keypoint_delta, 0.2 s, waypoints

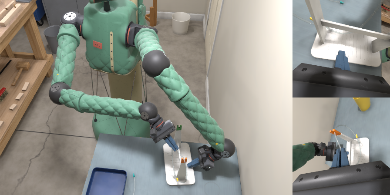R 129 1066 704, 60 61 -51, -80 52 -30, 3. L 215 1218 702, -69 73 0, 0 0 100, 0. Camera 1245, 0 72 69, 100 0 0

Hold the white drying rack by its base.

R484511513497506505504498504 L499503501501500500501500500
